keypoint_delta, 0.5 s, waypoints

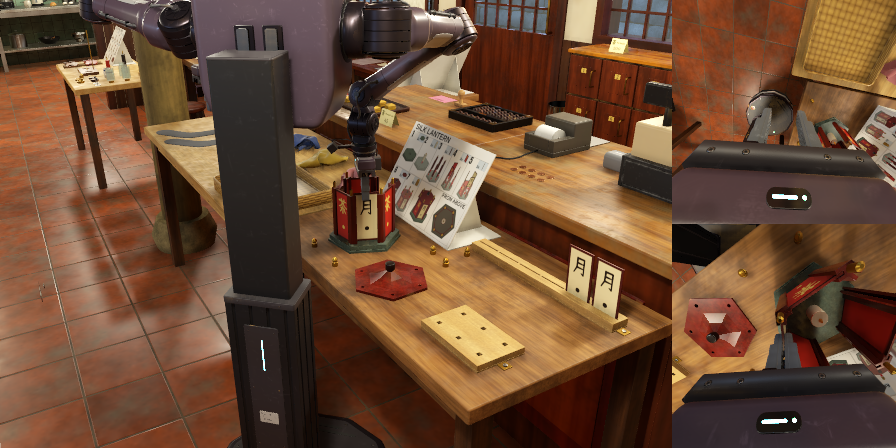R 60 656 1634, 1 100 -1, -7 1 100, 2. L -358 425 1791, 1 100 0, 82 0 57, 36. Base. Camera 826, -1 41 91, 100 4 0

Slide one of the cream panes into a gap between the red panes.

R500510500501500475498500523 L500500500499501500499501500 B500500500
